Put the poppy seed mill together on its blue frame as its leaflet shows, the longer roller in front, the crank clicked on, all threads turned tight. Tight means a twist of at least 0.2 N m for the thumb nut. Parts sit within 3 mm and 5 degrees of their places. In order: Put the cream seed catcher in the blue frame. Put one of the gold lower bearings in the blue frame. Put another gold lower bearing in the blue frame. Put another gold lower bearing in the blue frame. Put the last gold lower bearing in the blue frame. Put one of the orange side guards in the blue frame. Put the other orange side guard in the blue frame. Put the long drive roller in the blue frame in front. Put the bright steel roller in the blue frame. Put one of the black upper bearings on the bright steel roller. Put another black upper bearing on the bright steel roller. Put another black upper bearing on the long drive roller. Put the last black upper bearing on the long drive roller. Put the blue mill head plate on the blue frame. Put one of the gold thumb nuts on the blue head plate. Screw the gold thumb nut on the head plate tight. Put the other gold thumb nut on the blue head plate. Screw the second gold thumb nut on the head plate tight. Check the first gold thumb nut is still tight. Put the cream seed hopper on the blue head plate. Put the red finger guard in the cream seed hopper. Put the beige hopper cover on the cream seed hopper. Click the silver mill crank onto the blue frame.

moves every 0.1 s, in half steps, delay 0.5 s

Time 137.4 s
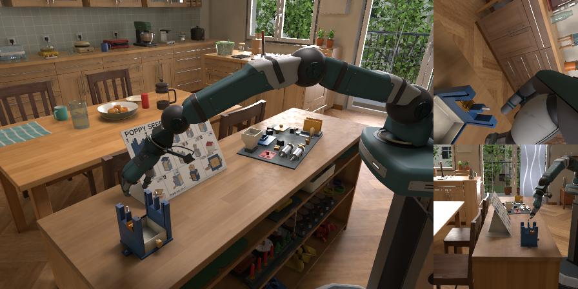C525 R447617431479590538425510435021t515521625i515572626m506544574e558536443

R593500605498520498500
R591500605498522498500
R591502607499522496500
R591502609499524496500
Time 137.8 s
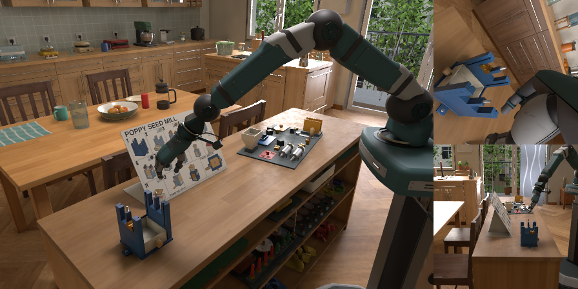C525 R467616452485591539417510445022t515521625i515572626m506544574e568515452

R591500609498524498500
R593500609498526498500
R593500609498528498500
R591500609498528498500
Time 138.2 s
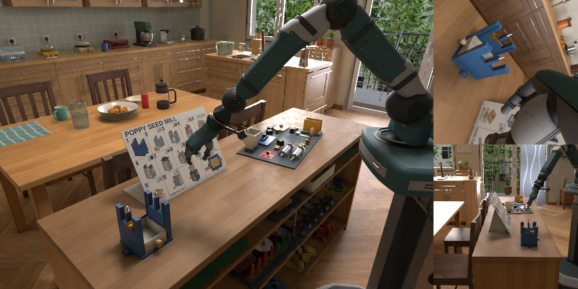C525 R488616473491591539410510458022t515521625i515572626m506544574e578503461

R593502609499530496500
R593500609498532498500
R594500611498532498500
R594500611498532498500
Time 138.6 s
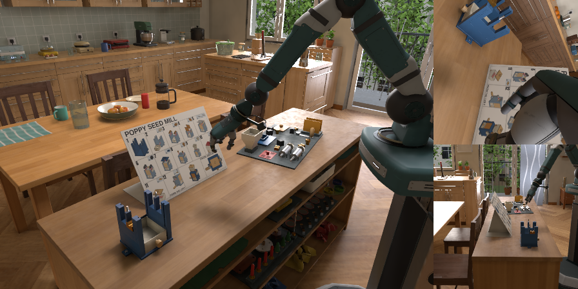C525 R509616495500592539404510476022t515521625i515572626m506544574e588496469

R594500611498534498500
R596500611500534500500
R596500611500534500500
R596500611498534498500
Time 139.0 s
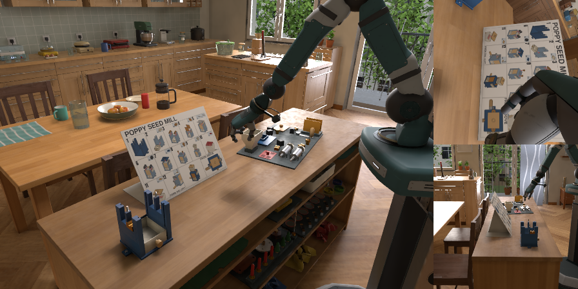C525 R529616517510593536401511498022t515521625i515572626m506544574e597492476

R598500612498534498500
R601502610498534500500
R599500610500534500500
R601500610500532500500
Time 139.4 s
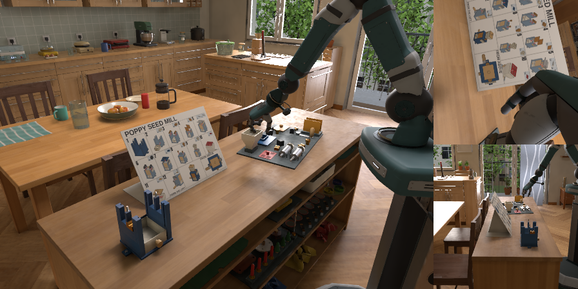C525 R549616538519593532403512523022t515521625i515572626m506544574e604491484

R601500610498532500500
R601500610498530500500
R601502608500528500500
R599510606500528500500
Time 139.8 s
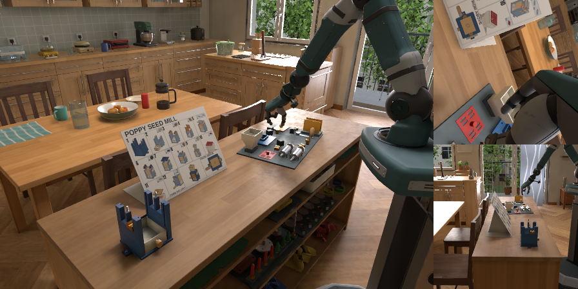C525 R569617560526593524412513547022t515521625i515572626m506544574e611492492

R595524603500526500500
R583556590500520500500
R566588569500514500500
R539608539500508500500
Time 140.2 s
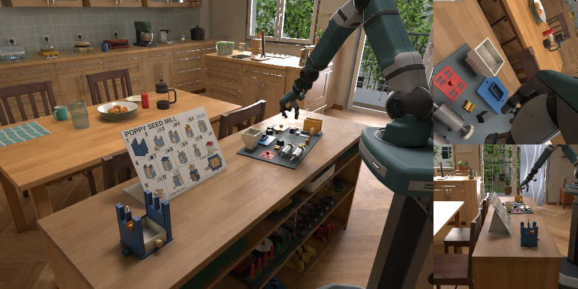C525 R590617583531594516425514565022t515521625i515572626m506544574e618496502

R516612516
R505592505
R502564500502500500500
R502534500
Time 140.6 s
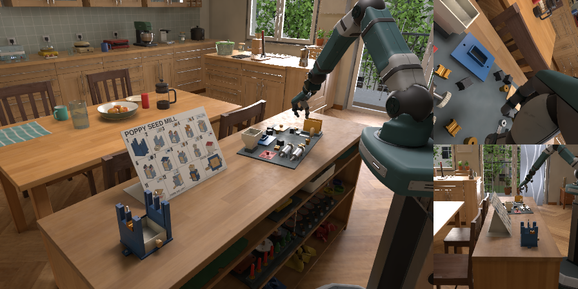C525 R608625602533594509438514577022t515521625i515572626m506544574e624505515

hold
hold
hold
R502524498
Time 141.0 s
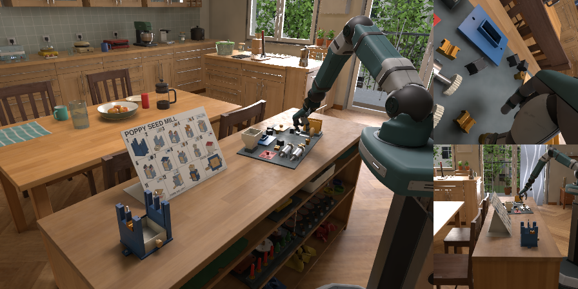C525 R611646605533594508440515578022t515521625i515572626m506544574e624520528

R505548495
R504554497500502500500
R502550498
R500540498
R500528500
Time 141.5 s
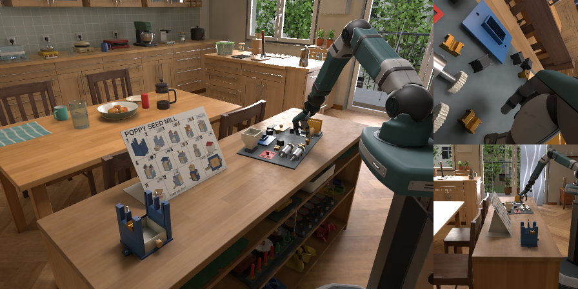C525 R612649605533594508440514579022t515521625i515572626m506544574e624523529

R500516500
hold
Ri500501500
hold
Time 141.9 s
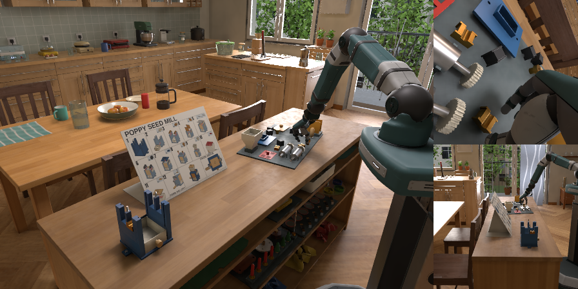C525 R612660604533594508440514579022t515521625i515572626m506544574e624531533

Rt500507500i501495500
hold
Rt500507499
Rt500501500i501494500
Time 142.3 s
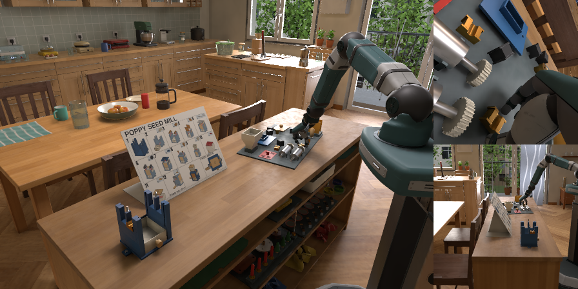C525 R612663605533594509440513579021t515521625i515571625m506544574e623534534

Ri501493500
Rt500499500
Ri501491499
Ri501490499
Ri501490499
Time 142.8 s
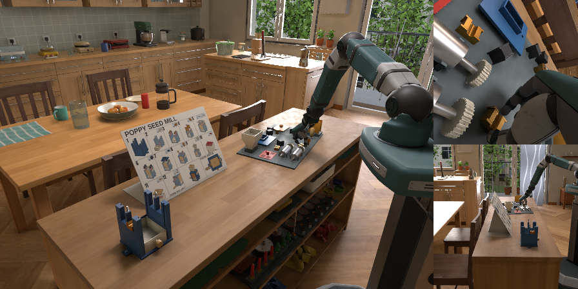C525 R612663605533594509440513579015t515527625i515570626m506543574e623534534

Ri501491499
Rt500505499i501493498
Rt501509498i502490497m500500497
R503502496t501512497i502487496
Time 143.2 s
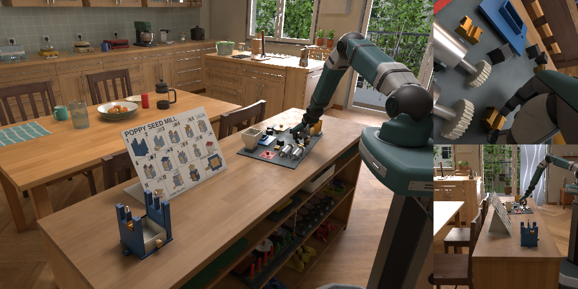C525 R612663605533594509440513579013t515527625i515566626m506543574e623534534

R501482506m500500497
R495462522i502487496m500500497
R485466556500498500500i502489497m500500497
R477488584t500509498i502490497m500500497
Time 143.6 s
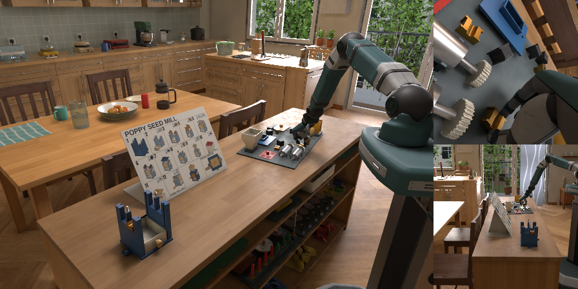C525 R612663605533594509440513579011t515528625i515563626m506544574e623534534

R480512576t500510498i502489497m500500497
R488526549t501511497i502488496m500500497
R493526521m500500497
R497520504m500500497
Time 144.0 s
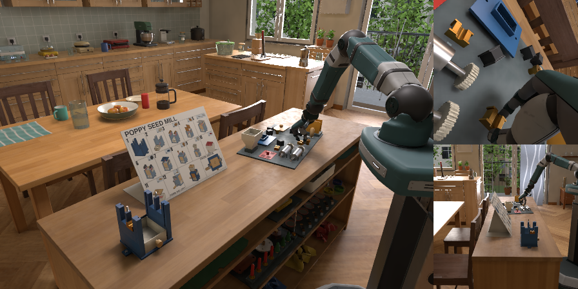C525 R611658609533594508440514579009t516528624i515562626m507544570e623532533

R500512500m500500497
R500504500
hold
hold
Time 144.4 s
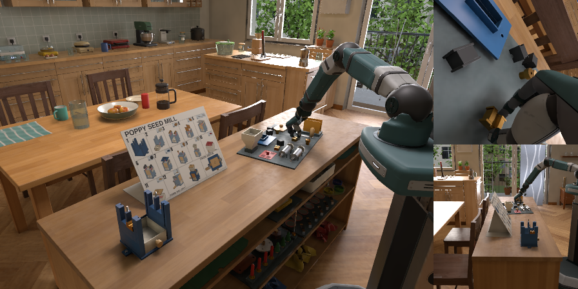C525 R608661622533594508440515578009t515529624i516562626m507544566e622543537

R500504498505490495500
R498504498509480489500
R497504496514472484500
R497506494521466481500
R497506494527462477500
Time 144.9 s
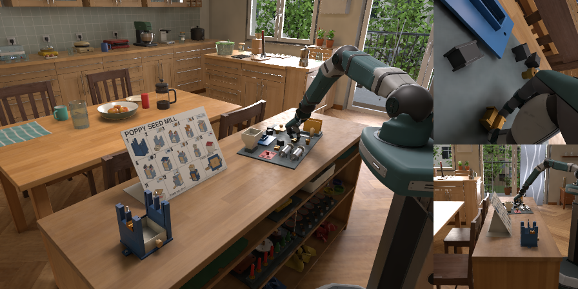C525 R608663623533594509440514579010t516528624i516561626m507544563e622545538

R497508494529462476500
R497508494531468476500
R497508492531474480500
R499506494526480483500
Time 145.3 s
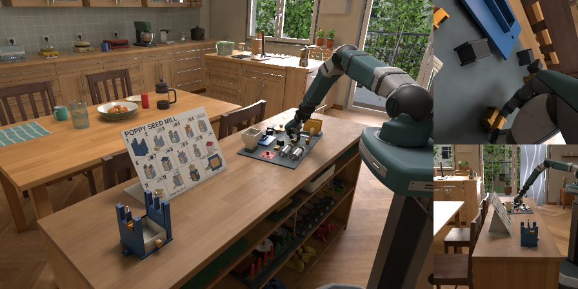C525 R607663623538591520431513571010t516528624i516561626m507544563e621544537

R501504496518486488500
R501504496509494493500
hold
hold
